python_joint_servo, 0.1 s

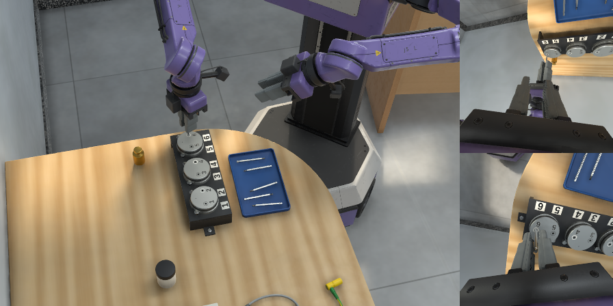R joints 119 20 50 77 100 85 -137, 584 -132 107, 0 0 -100, 44 90 0, 13. L joints 122 47 66 111 -37 -42 -19, 502 19 224, 20 -74 -64, 97 26 0, 25. Torso joints 673. Camera 1433 406 1323, -54 -27 -80, -47 88 2
right.servo_j([2.074, 0.355, 0.874, 1.342, 1.749, 1.476, -2.397])
right.gripper.move(0.013)
left.servo_j([2.122, 0.825, 1.145, 1.940, -0.650, -0.727, -0.324])
left.gripper.move(0.025)
torso.move(0.673)

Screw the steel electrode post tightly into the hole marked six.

right.servo_j([2.069, 0.358, 0.881, 1.340, 1.741, 1.481, -2.528])
